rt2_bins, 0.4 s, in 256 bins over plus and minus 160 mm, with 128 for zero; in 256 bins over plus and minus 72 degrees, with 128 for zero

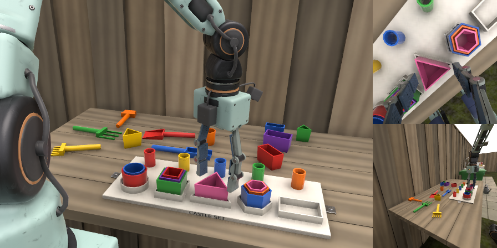R 395 -184 838, 1 0 -100, -51 -86 -1, 73. Base. Camera -196 -270 1202, 89 23 -39, 26 -97 1

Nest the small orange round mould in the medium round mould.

0 175 139 149 128 128 134 152 128 128 128
